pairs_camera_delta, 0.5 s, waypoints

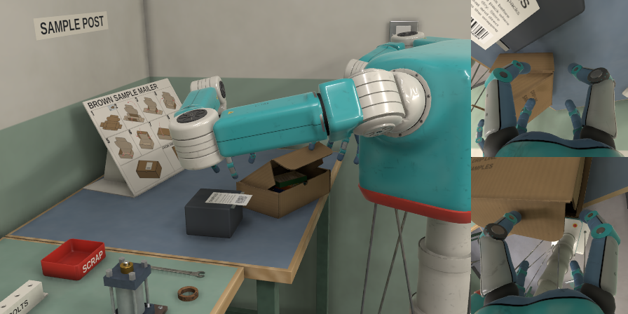R 259 -11 1413, -30 95 11, 95 29 11, 111, tips 0 -61 123, 64 0 123, 0 63 123, -64 0 123. L -5 18 1375, 28 78 56, -96 26 10, 76, tips 0 45 123, 45 0 123, 0 -44 123, -49 0 123. Base. Camera 554, -4 -95 -30

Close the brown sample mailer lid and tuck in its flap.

R: position x=+2 y=-13 z=-4 rotation rx=+1.3 ry=+2.8 rz=-13.1 grip=+2 thumb thumb_x=+0 thumb_y=-1 thumb_z=+0 index index_x=+0 index_y=+0 index_z=+0 middle middle_x=+0 middle_y=+1 middle_z=+0 ring ring_x=+0 ring_y=+0 ring_z=+0 | L: position x=+7 y=+12 z=+130 rotation rx=+2.6 ry=+2.5 rz=-1.9 grip=+1 thumb thumb_x=+0 thumb_y=+0 thumb_z=+0 index index_x=+0 index_y=+0 index_z=+0 middle middle_x=+0 middle_y=-1 middle_z=+0 ring ring_x=+3 ring_y=+0 ring_z=+0
